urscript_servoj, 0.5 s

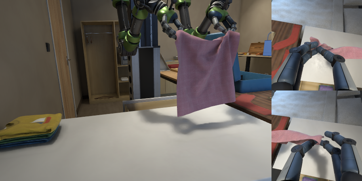R joints -2 9 124 40 -92 85, 604 -130 1197, 70 4 -71, 10 -99 5, 1, tips 0 0 144, 12 29 147, -12 6 147. L joints -5 12 120 40 -89 91, 623 105 1196, 67 -5 -74, -5 -100 2, 0, tips 0 6 144, 12 -5 146, -12 -2 147. Torso joints 778. Base. Camera 1226 -517 1149, -92 30 -24, 32 95 -4
servoj([-0.0356, 0.1531, 2.1649, 0.7054, -1.6008, 1.4814]) # right
rq_move(254) # right
set_thumb([0.000, 0.000, 0.144]) # right
set_index([0.012, 0.029, 0.147]) # right
set_middle([-0.012, 0.006, 0.147]) # right
servoj([-0.0833, 0.2128, 2.0880, 0.6951, -1.5446, 1.5960]) # left
rq_move(255) # left
set_thumb([0.000, 0.006, 0.144]) # left
set_index([0.012, -0.005, 0.146]) # left
set_middle([-0.012, -0.002, 0.147]) # left
set_torso([0.778])
set_base([0.000, 0.000, 0.0000])

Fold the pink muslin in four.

rq_move(255) # right
set_thumb([0.000, 0.019, 0.133]) # right
set_middle([-0.012, -0.015, 0.136]) # right
set_thumb([0.000, -0.017, 0.131]) # left
set_index([0.012, 0.013, 0.136]) # left
set_middle([-0.012, 0.017, 0.136]) # left
